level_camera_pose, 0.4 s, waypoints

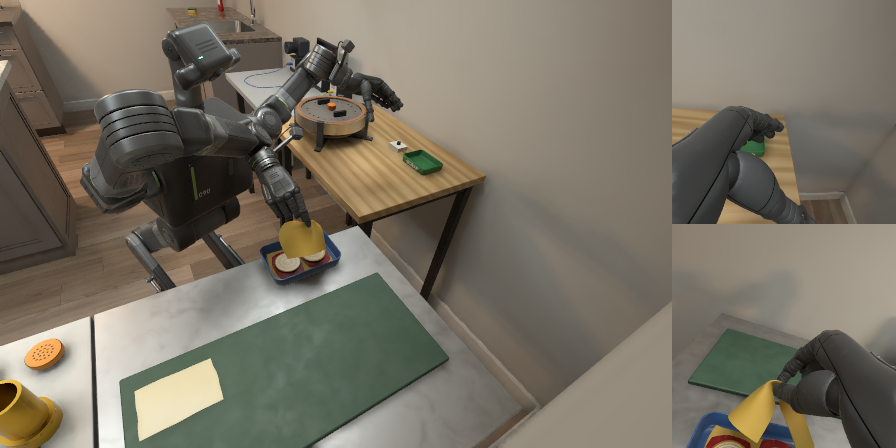R -40 491 580, 47 85 -24, 29 -40 -87, 0, tips 15 49 123, 16 64 125, 6 45 63, -10 43 56, -22 42 51. L 165 363 929, 55 67 -50, -74 11 -66, 96, tips 15 12 123, 21 -106 124, 4 -106 125, -13 -107 122, -28 -104 102. Base. Camera 643, 4 65 76, 100 -6 0
R490623395547585476529460413000t500500500i500500500m500500500r500500500l500500500 L541591482555567450426511434096t500500500i500500500m500500500r500500500l500500500 B500500500

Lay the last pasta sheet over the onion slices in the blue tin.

R489624396546585476529460413000t502516493i502481494l501500501
